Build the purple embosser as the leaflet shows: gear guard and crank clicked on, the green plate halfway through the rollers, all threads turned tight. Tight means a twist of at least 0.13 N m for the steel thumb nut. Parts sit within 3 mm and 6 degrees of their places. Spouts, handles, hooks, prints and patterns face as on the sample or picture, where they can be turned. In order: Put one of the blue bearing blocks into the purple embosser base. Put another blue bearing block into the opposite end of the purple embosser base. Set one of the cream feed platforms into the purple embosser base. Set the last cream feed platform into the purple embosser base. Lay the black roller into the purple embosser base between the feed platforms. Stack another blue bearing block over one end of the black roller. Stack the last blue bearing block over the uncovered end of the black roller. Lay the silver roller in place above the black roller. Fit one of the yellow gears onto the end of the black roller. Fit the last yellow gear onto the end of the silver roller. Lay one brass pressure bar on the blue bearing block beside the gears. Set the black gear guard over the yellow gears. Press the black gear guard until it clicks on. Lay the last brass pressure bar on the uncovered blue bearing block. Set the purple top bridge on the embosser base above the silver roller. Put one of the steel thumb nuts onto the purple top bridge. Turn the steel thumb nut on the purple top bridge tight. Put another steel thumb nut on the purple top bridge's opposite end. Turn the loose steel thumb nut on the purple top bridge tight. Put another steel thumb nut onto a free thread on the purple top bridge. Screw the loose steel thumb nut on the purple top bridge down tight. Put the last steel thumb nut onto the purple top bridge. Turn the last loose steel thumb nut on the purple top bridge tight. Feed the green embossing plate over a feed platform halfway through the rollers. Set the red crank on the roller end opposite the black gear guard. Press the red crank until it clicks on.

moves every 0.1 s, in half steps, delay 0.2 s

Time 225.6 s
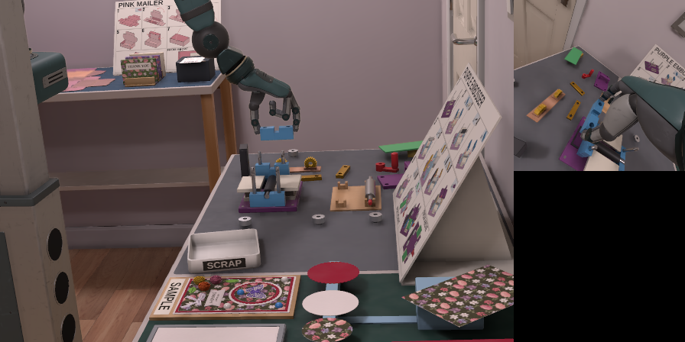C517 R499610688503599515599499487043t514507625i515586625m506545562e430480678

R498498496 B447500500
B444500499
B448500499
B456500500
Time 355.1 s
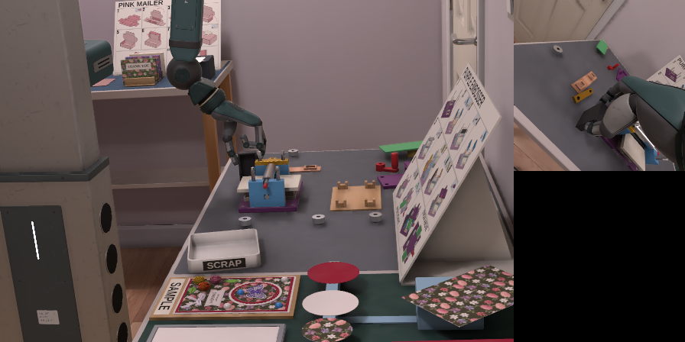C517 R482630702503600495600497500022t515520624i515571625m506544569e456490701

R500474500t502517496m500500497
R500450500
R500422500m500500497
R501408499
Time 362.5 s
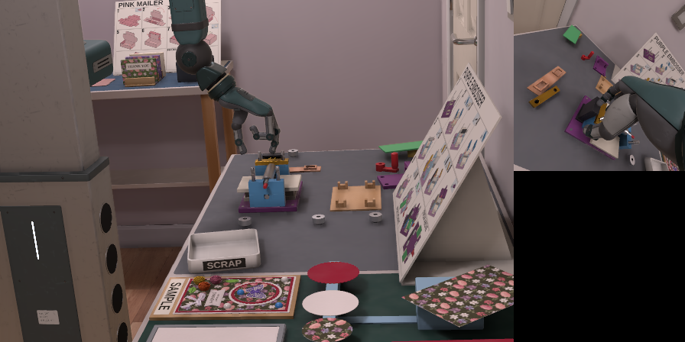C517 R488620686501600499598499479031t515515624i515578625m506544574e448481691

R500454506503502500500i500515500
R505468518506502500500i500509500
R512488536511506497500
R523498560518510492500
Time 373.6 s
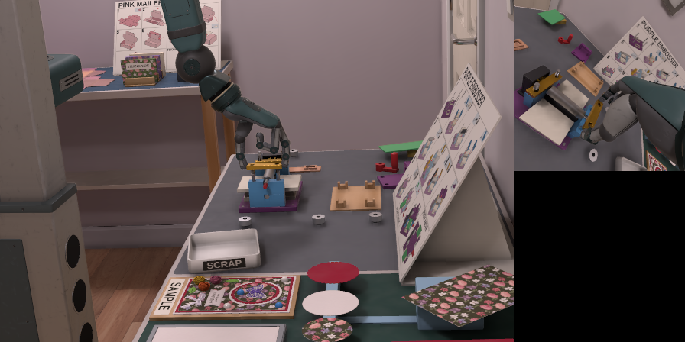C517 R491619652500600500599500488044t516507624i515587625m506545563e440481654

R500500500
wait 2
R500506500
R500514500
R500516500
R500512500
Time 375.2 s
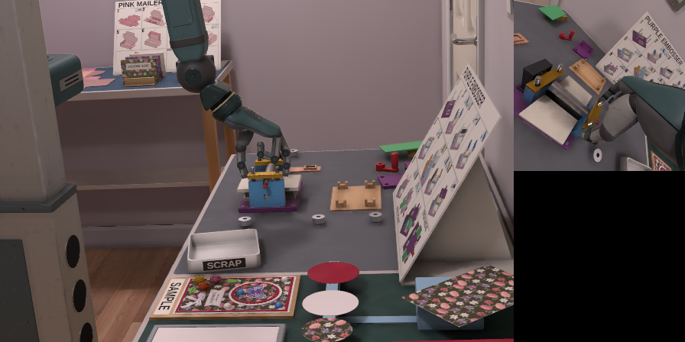C517 R491623651500600500599500488044t516507624i515587625m506545563e443484654

hold
hold
Rt500507500i501493500
Rt500502500i500498500
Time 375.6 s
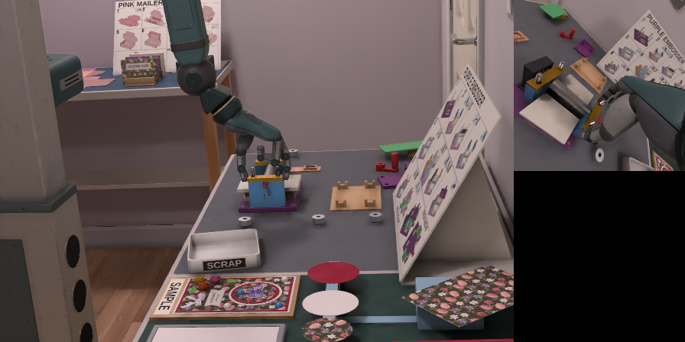C517 R491624651500600500599500488045t516506624i515588625m506545563e444486654

Rt500499500i500501500
Rt500497500i500503500
Rt500495500i500505500
Rt500491500i500508500m500499505
Rt500493500i500506500m500498507
Rt499496500i500503500m500498508
R500498500m500500506
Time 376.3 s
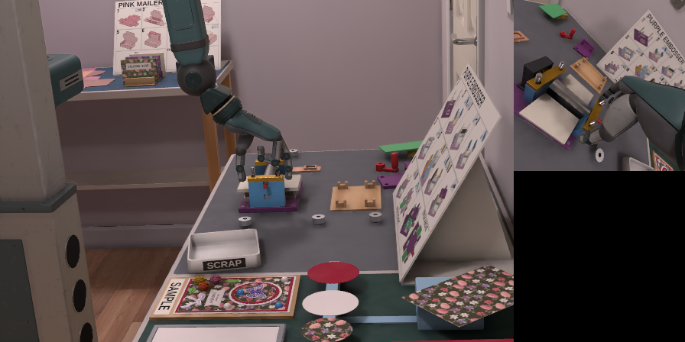C517 R491624651500600500599500488055t516499624i515595625m506544565e444486654

R500484500t500501500i500499500m500501505
R500464500
R499448499
R501442501t500507500i500493500
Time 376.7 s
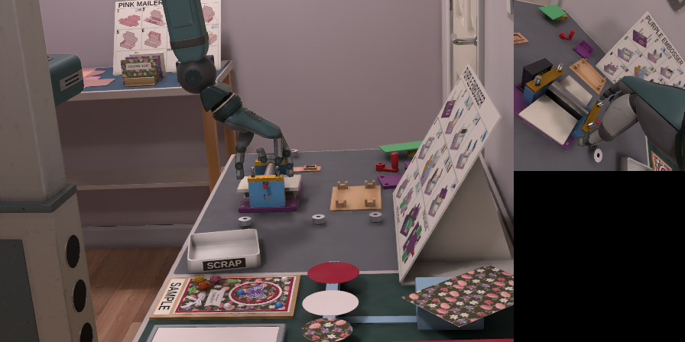C517 R491621651500600500599499488056t515498624i515596625m506544574e442482654

R513460510500498500500t500513500i500487500
R529482522500494500500t500513500i500487500
R552494538500490497500t500512500i500487500
R572498555500488497500t500511500i500488500
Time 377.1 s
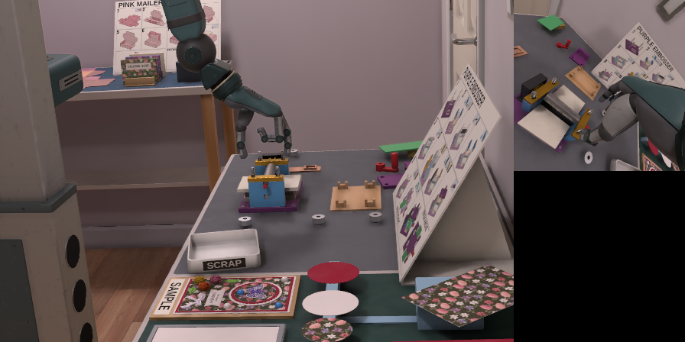C517 R494612653501600500599499490040t515508624i515584625m506544574e437476656

R584500563501486499500t500510500i500488500
R587500566501488499500t500509500i500490500
R588498567503488497500t500508500i500495500
R591498567501488496500t500501500i500496500
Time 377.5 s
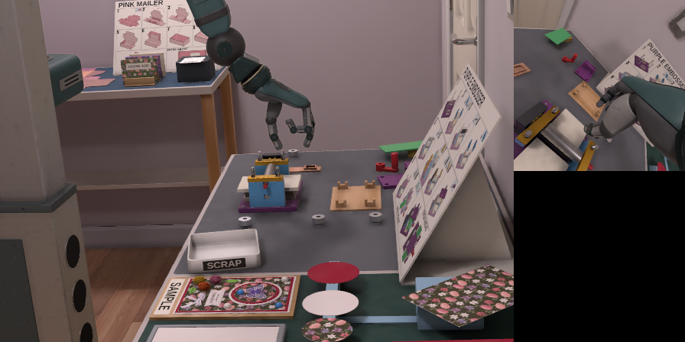C517 R509612664502600500600498498023t515519624i515572625m506544574e440480661

R592500563501490496500t501513497i502484496m500500498
R593500555503492497500t500503499i500496499m499500500
R600500543t501514497i502488497m500500498
R605498528501498496500t499497501i499508502m500500501
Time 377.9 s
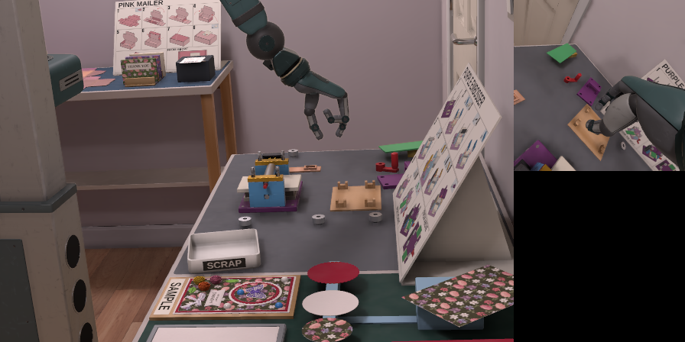C517 R528612677503600501600497506009t516528623i516561624m506544573e446488667

R608498511501502496500m500500501
R606500496501504496500t499493502
R597506487501504496500
R583514488501504496500
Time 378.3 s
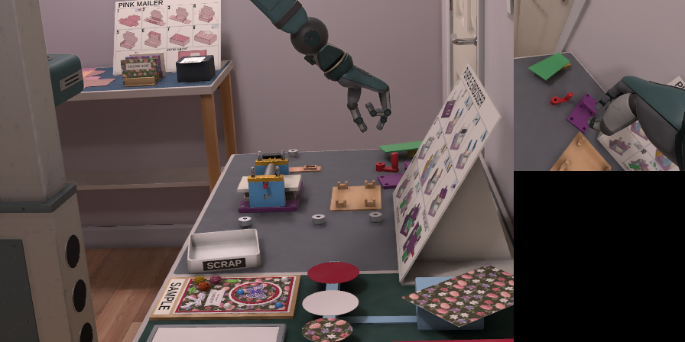C517 R554612682505600502600495506012t515528624i516566625m506544574e455505669

R556534490
R531552494
R513552495
R504540496
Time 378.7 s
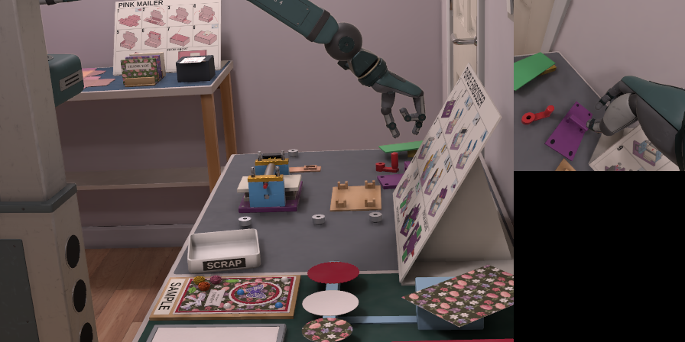C517 R567617680506600502600494504014t515526624i515567625m506544574e458520669

R500522497
hold
hold
hold
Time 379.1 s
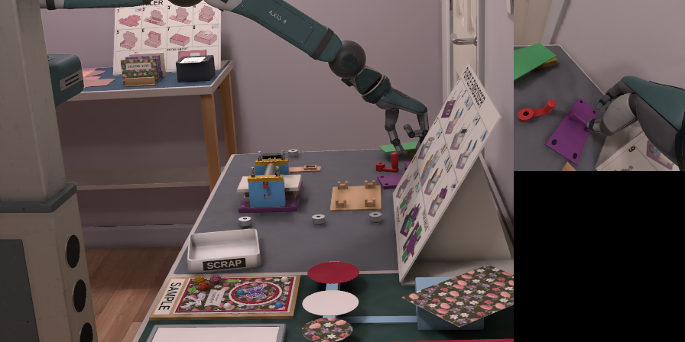C517 R568624680506600502600493504014t515526624i515567625m506544574e460529669

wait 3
R500510500
R500524500501502501500
R500534500
R500536500
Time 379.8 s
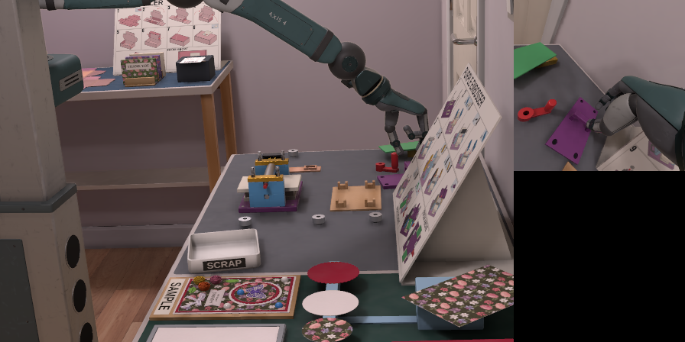C517 R568626680506600502600494504014t515526624i515567625m506544574e460530668

R500532500
R500524500
R500512500
hold
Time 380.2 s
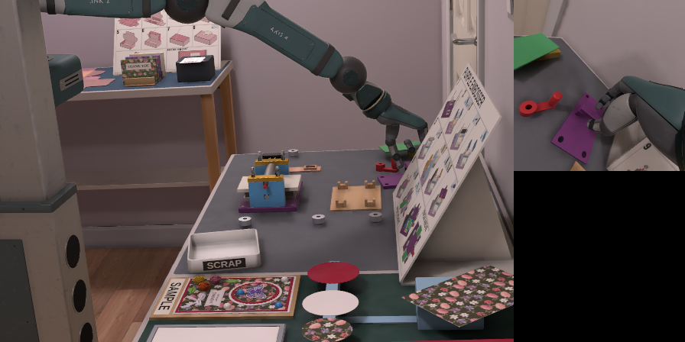C517 R568633680506600503600494503014t515526624i515567625m506544574e460538668

R500500500
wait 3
Rt500507500i500496500
hold
Ri500495500
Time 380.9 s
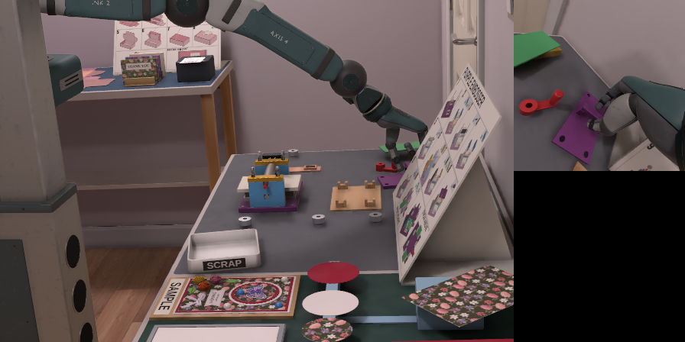C517 R568634680506600503600494503014t515526624i515567625m506544574e460539668

Rt500505500i500495500
Rt500504500i500495500
Rt500505500i500495500
Rt500501500i500499500
